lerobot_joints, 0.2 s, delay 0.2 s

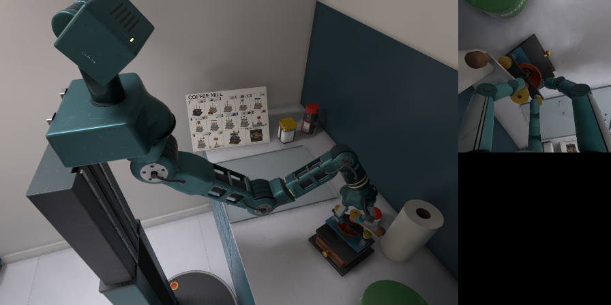R joints 3 44 82 -25 -93 -149, 629 -71 220, 1 0 -100, -74 68 -1, 40, tips 0 -29 152, 25 14 152, -25 14 152. Torso joints 810. Base. Camera 181 -501 991, 11 72 -68, 98 -19 -4
{"j1.pos": 2.5, "j2.pos": 44.3, "j3.pos": 81.6, "j4.pos": -24.6, "j5.pos": -92.5, "j6.pos": -148.6, "grip.pos": 27, "thumb_x.pos": 0.0, "thumb_y.pos": -28.7, "thumb_z.pos": 152.4, "index_x.pos": 24.6, "index_y.pos": 14.2, "index_z.pos": 152.3, "middle_x.pos": -24.7, "middle_y.pos": 14.3, "middle_z.pos": 152.4, "t1.pos": 810.2, "forward.pos": 0.0, "left.pos": 0.0, "turn_left.pos": 0.0}

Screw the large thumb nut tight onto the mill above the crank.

{"j1.pos": 4.2, "j2.pos": 47.5, "j3.pos": 74.4, "j4.pos": -23.6, "j5.pos": -88.6, "j6.pos": -148.3, "grip.pos": 27, "thumb_x.pos": 0.0, "thumb_y.pos": -28.2, "thumb_z.pos": 152.4, "index_x.pos": 24.2, "index_y.pos": 13.8, "index_z.pos": 152.3, "middle_x.pos": -24.7, "middle_y.pos": 14.1, "middle_z.pos": 152.2, "t1.pos": 810.2, "forward.pos": -0.1, "left.pos": 0.0, "turn_left.pos": 0.1}
